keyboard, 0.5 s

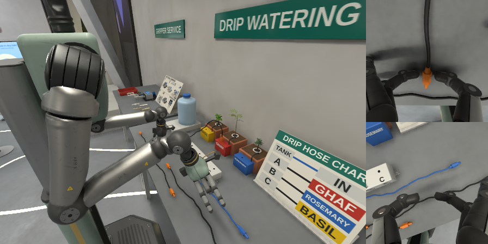R 83 514 471, 45 89 7, 16 0 -99, 28, tips 0 -24 129, 23 102 129, 0 22 130, -23 103 129. L -169 651 941, -10 99 -3, 34 1 -94, 28, tips 0 23 129, 23 -102 129, 0 -22 131, -23 -102 129. Base. Camera 1452, -1 46 89, 100 3 0

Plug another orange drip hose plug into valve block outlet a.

R> x1 L> a1 f1 x11 thumb 0 -6 -1 middle 0 5 0
